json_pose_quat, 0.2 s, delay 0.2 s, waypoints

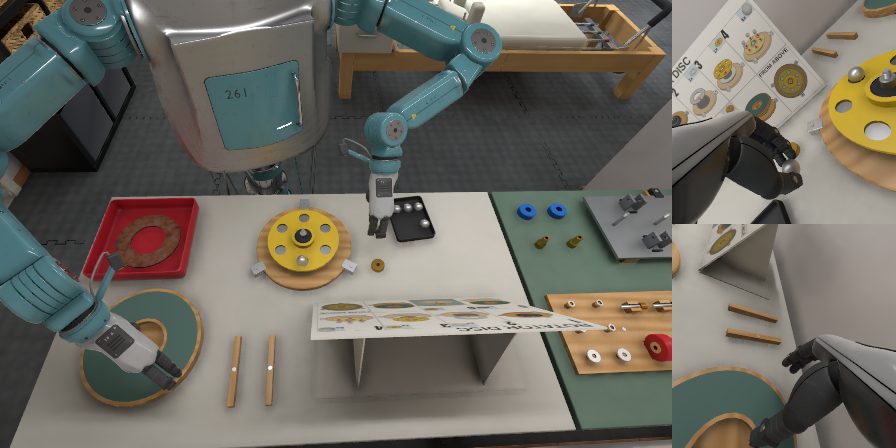R 536 -335 89, -9 -5 -99, 87 49 -10, 89, tips 15 -5 124, 21 99 126, 4 99 125. L 426 163 74, 0 0 -100, -95 32 -1, 18, tips 15 -30 125, 24 -62 125, 6 -63 126. Base. Camera 789 -115 736, -50 25 -83, 40 92 3
{"right": {"position": [0.536, -0.335, 0.089], "rotation": [0.026, -0.505, -0.861, 0.045], "gripper": 0.089, "thumb": [0.015, -0.005, 0.124], "index": [0.021, 0.099, 0.126], "middle": [0.004, 0.099, 0.125]}, "left": {"position": [0.426, 0.163, 0.074], "rotation": [0.001, -0.583, 0.812, -0.002], "gripper": 0.018, "thumb": [0.015, -0.030, 0.125], "index": [0.024, -0.062, 0.125], "middle": [0.006, -0.063, 0.126]}, "base": [0.000, 0.000, 0.000]}

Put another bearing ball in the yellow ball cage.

{"right": {"position": [0.536, -0.335, 0.088], "rotation": [0.026, -0.508, -0.860, 0.046], "middle": [0.004, 0.099, 0.126]}, "left": {"position": [0.425, 0.066, 0.079], "rotation": [0.001, -0.579, 0.815, -0.003], "gripper": 0.004, "thumb": [0.016, -0.039, 0.122], "index": [0.023, -0.059, 0.124], "middle": [0.006, -0.057, 0.123]}, "base": [0.000, 0.001, 0.000]}
